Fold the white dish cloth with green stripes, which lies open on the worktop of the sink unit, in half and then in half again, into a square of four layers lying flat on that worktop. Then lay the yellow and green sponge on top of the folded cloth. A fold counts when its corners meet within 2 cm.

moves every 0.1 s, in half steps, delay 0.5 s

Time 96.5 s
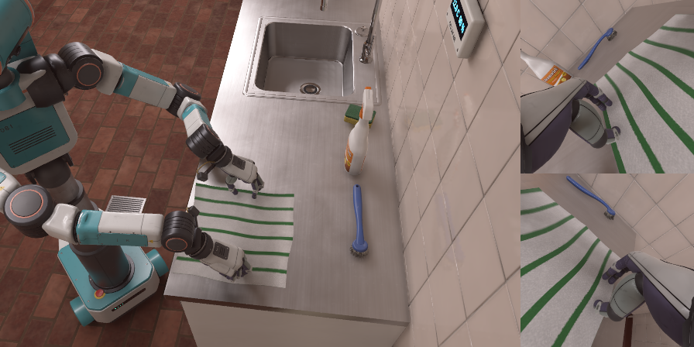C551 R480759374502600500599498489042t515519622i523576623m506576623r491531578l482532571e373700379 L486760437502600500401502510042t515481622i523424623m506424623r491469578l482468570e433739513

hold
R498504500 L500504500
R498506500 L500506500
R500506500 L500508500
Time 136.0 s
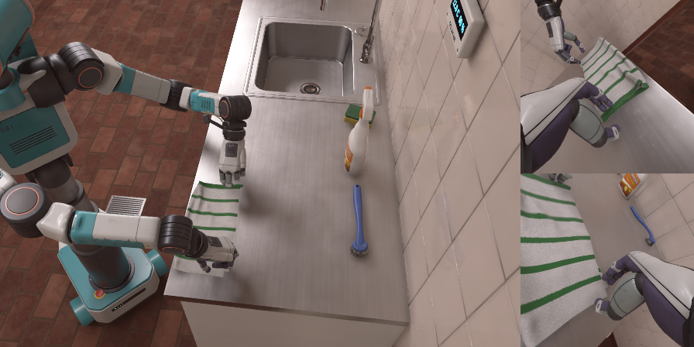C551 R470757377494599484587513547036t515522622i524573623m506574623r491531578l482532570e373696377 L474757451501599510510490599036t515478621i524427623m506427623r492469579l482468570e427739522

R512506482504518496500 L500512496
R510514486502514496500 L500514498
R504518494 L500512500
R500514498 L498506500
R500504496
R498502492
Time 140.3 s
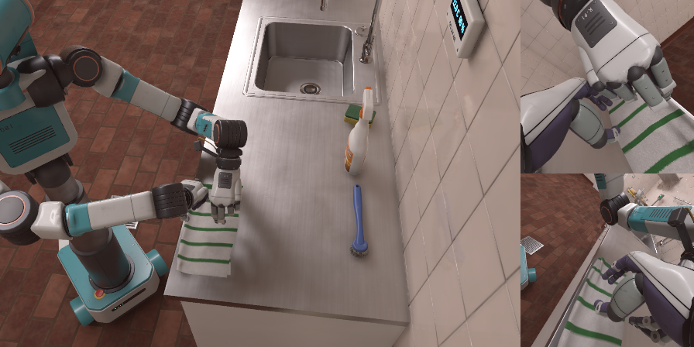C551 R450744412500600502519498598041t515519622i524576623m506575623r491531578l482532570e369695371 L472744410499600499511501599041t515480621i524425623m506424623r492469579l482468570e441737493

R498544504 L498544504
R500550504 L498550504500500498500
R500548504 L498548504
R500542502 L498542502
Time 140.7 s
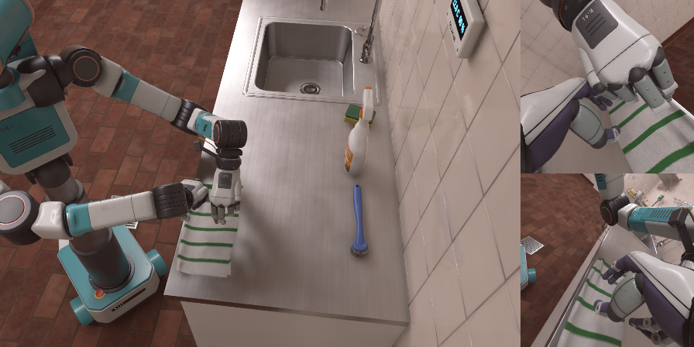C551 R450745412500600502519498598041t515519622i524576623m506575623r491531578l482532570e370696372 L472745410499600499511501599041t515480621i524425623m506424623r492469579l482468570e440738494

R498532502 L498532500
R498520500 L498522500
R498510500
hold
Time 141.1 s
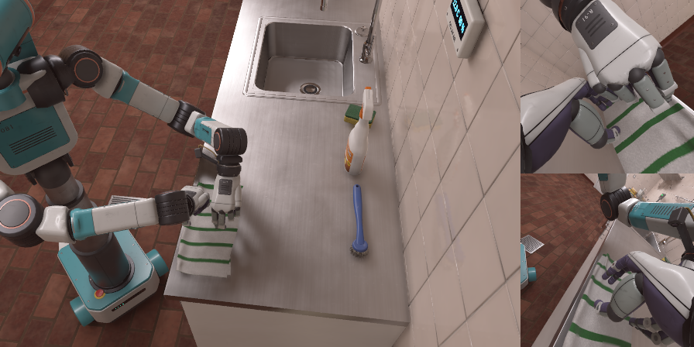C551 R450754413500600502519498598041t515519622i524576623m506575623r491531578l482532570e370701374 L471754411500600499511501599041t515480621i524425623m506424623r492469579l482468570e437742496

L500498500
R500500500
L500500500
R500502500 L500504500
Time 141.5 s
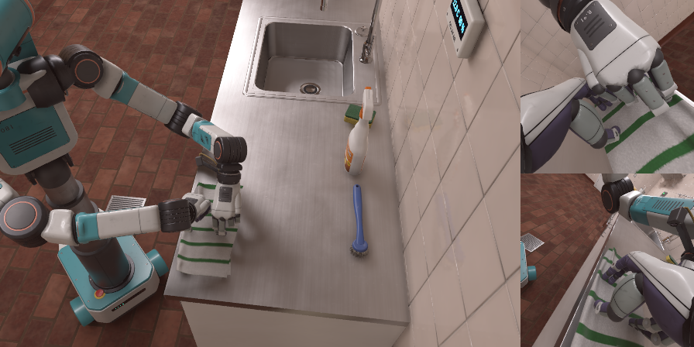C551 R450761413500600502519498598041t515519622i524576623m506575623r491531578l482532570e370704375 L471761411500600499511501599041t515480621i524425623m506424623r492469579l482468570e435743497

R500504500 L500506500
R500506500t500500501 L498508502t500501501
hold
L500508500
R500508500t500501500i500499500m500499500 Lt501500501i500501500m500501500
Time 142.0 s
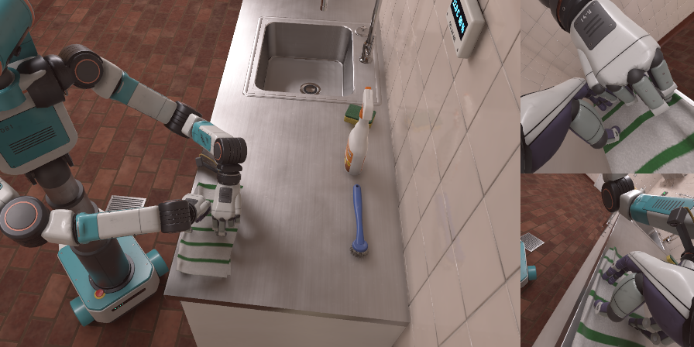C551 R450761413500600502519498598041t515519622i524576623m506575623r491531578l482532570e370704375 L471761411500600499511501599041t515480621i524425623m506424623r492469579l482468570e435743497

Rt500505499i500498500m500497499 Lt501496500i500502500m500503500r500500499
Rt501511498i499495500m500494499r500499496l501500497 Lt501489498i499505500m500505499r500501496l501500497
Rt501515497i499494499m500493498l502499496 Lt502484496i499507499m500508498l502501496
Rt501513497i499494499m500494498r500499496 Li499507499m500507498r500501496
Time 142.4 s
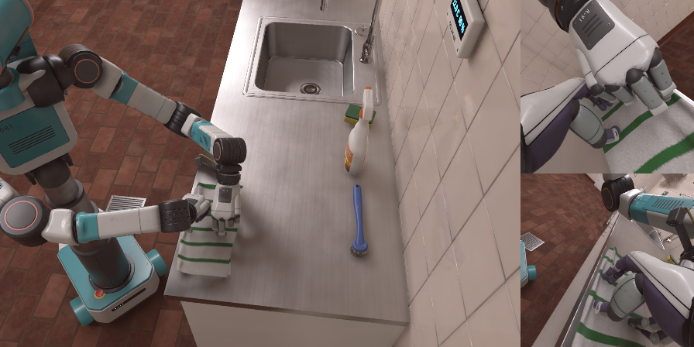C551 R450761413500600501519499598041t515519622i524576623m506575623r491531578l482532570e370704375 L471761411501600499511501599041t515480622i524425623m506424623r492469579l482468570e435743497

Ri500495499m500495499r500499496l502499496 Lt501492498m500506499r500501496l502500496
R500504500t500501500i500498500m500498500r500499496l501499496 Lt500500501m500502500r500501496l501501496
R500506498t500497502i500500501m500500501r500499496l501499496 Lt499503502i500501500m500500501r500501496l501501496
Rt500496502r500499496 L500506502500500500500t499505502m500499501r500501496l501501496
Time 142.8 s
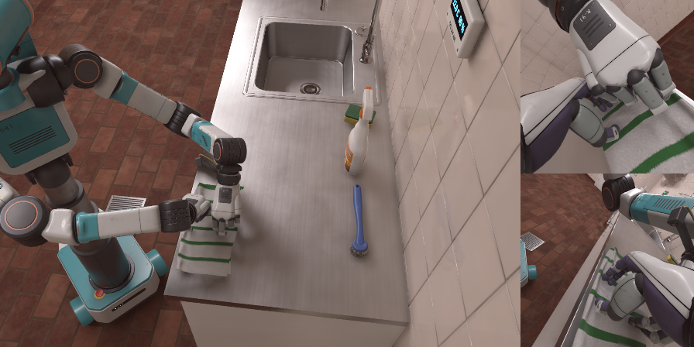C551 R450761413500600501519499598028t515528620i523571623m506570622r491530576l482532567e370704375 L471761411501600499511501599027t515471620i523429623m506429622r492470576l482468568e435743497

R498508498t500495502m500501501l500501499 Li501500501r500501496l500500498
Rt500496502i501500500m500500501r500500498 Lt499504502m500499501r500500498l500499500
R500510498t500495502i501501500m500501501r500501501l500501502 L500508500t499504502i500499501m500498501r500499501l500500502
R500510498498500502500i501500500r499503508l499502510 Lt499504502m500499501r499497509l499498510
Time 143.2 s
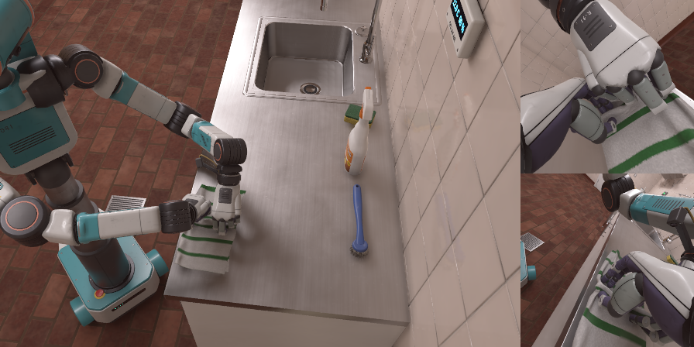C551 R450761413500600502519498598018t516534619i523568622m506566621r492529572l483530562e370705376 L471761410500600498511502599018t516466619i523433622m506434621r492471572l483469563e435743497

Rt500498501 Lt500501501i500501500r499498508
R500508496t500504500i500497500m500498500r500501502l500501504 Lt500496499i500504499m500503499r500499502l500499505
Rt501509498i499494499m500495499r500499496l501499496 L498508502t500495499i500505499r500501496l501500497
Rt501509498i499494499l502499496 Lt500495499m500503499
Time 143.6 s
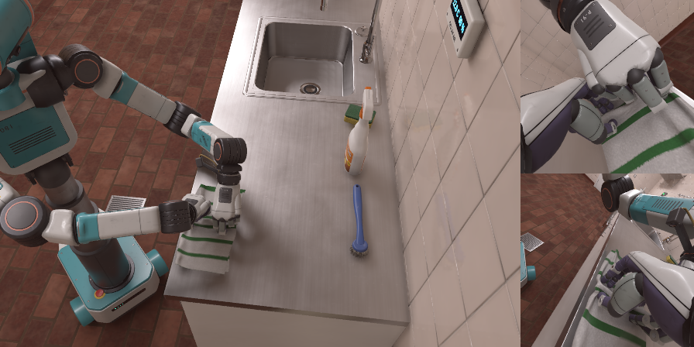C551 R450761413501600502519498598018t516533620i523567623m506566622r492529570l483531561e370705376 L471761410501600498511502599019t516468620i523433623m506433622r492471570l483469561e434743497

R500508498t501508498i499494499m500495499r500499496l502499496 L500508502t501492498i500505499m500504499r500501496l501501496
R500508498i500495499r500499496l501500496 Lt501492497i500505499m500504499r500501496l501500496
Rt500504499i500495499m500497499r500499496l501499496 Lt501493498i499505499m500504499r500501496l501500496
Rm500497500r500499496l501500496 L498508502m500503500r500501496l501500496
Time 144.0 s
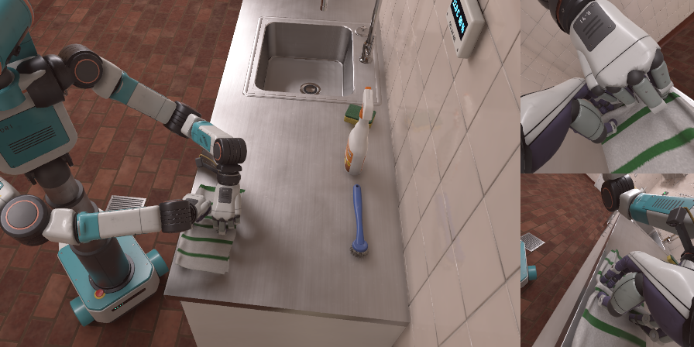C551 R450761413500600502519498598013t516537619i523565623m506564622r491531576l482532567e370705376 L471761410501600498511502599014t515465620i523436623m506435621r492469576l483468567e434743497

R500508498t500504499i500496500r500499496l500500497 Li500503500m500503500r500501496l501500496
Rm500497500r500499496 Lt500497499i500504500r500501496
R500510496t500505498i499496499r500500496l500500498 Lt500496498i500504499m500503499r500500496l500500498
Rt500507498i499495499m499496499r500500496 L500510500t500495498i500504499m500504499r500500496
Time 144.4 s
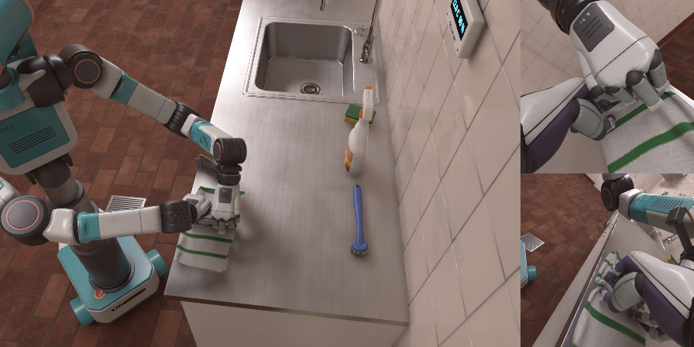C551 R450761413500600502519498598002t517543618i523560622m506559620r491529571l484531561e370705376 L471761411500600497511502599002t516457618i523440622m506439620r492471571l483469562e434744497

R500508498i499494499 Lt500494498i499505499
Rr500500497 Lr500500497
Rt501508497m500495499
Ri500494498 L500508502t500493498i500505499m499504499
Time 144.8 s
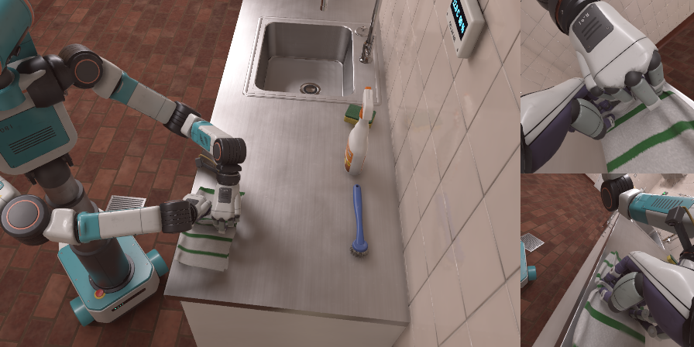C551 R450761413500600502519498598000t516543619i523559622m507558621r492528567l483531558e370705376 L471761411501600497511503599001t516457618i523442622m506441621r492472567l484469557e434744497

hold
Lt501492498
Lm500505499
Lt501491497i499506499
R500508496 L500508502
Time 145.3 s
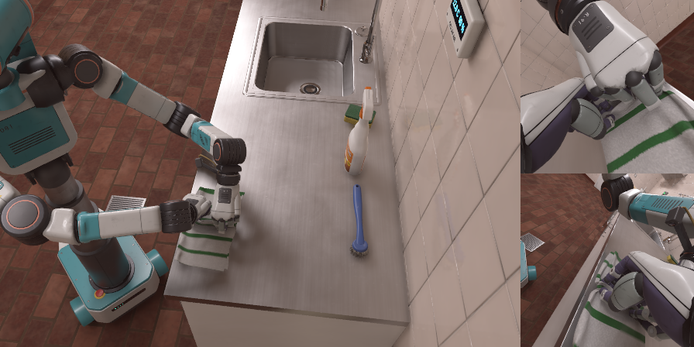C551 R450761413500600502519498598000t516543619i523558622m506557621r492528565l483530556e370705376 L471761410501600497511503599000t516458619i523443622m506442621r492472565l483469556e434744497

R500500496 L500500502m500506498
R500490498 L500490502
R500472500 L500474502
R500456504 L500456504t500490496
R500446508 L502444510i499507498
R502438514 L504438514
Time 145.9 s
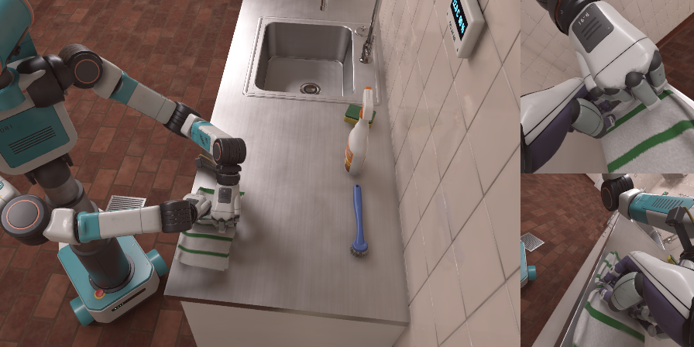C551 R450761413500600502519498598000t516543619i524558622m506557621r492528565l483530556e370705376 L471761410501600497511502599000t516457620i524443622m506442622r492472565l483469556e434743497

R506428522502504494500e498464484 L506428520508500500500
R508422530506508488500e492450474 L506422528516500500500
R506424532508510486500e490454474 L508422532516500500500
R506428534506508488500e494466484 L508428534514500500500e542436515
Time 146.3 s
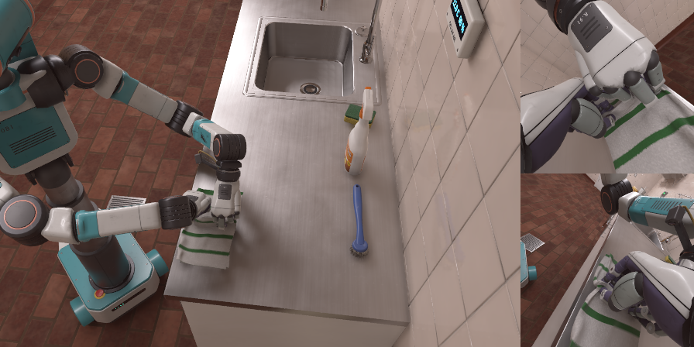C551 R450755413500600501519499598000t516543619i524557622m506556622r492528565l483530556e370701374 L471755411500600498511502599000t516457620i524443622m506442622r492472565l483469556e437741497

R506438534506506490500e498470492 L508438532512500500500e542426531
R506446530504506492500e500460494 L508446528512500500500e534432528
R504456522504504494500e500464496 L506456522508500500500e524446520
R504466516504504494500 L504466516506500500500e518456518
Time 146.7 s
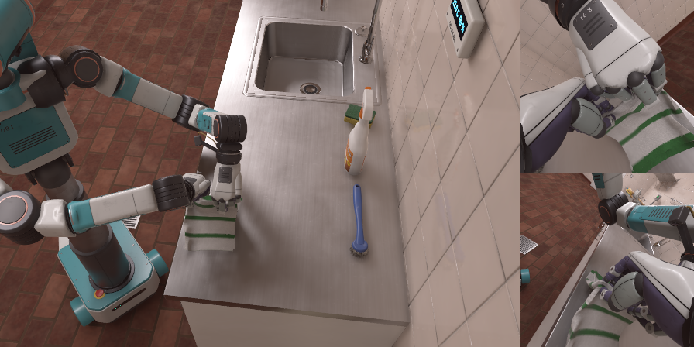C551 R452739418506600504523495597000t516543619i524557622m506556622r492528565l483530556e369691370 L473739416501600505511495599000t516457620i524443622m506442622r492472565l483469556e445732497

R502480510 L502480510e510472512
hold
hold
L500500500
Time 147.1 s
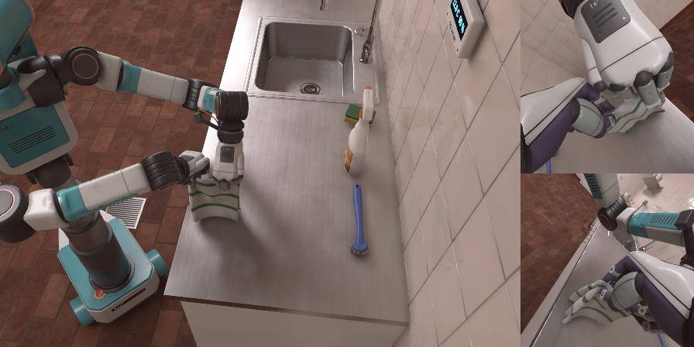C551 R454726425513599506527490596000t516543619i524557622m506556622r492528565l483530556e369684369 L475726423501599514510486598000t516457620i524443622m506442622r492472565l483469556e452718502

R500500500
hold
hold
hold
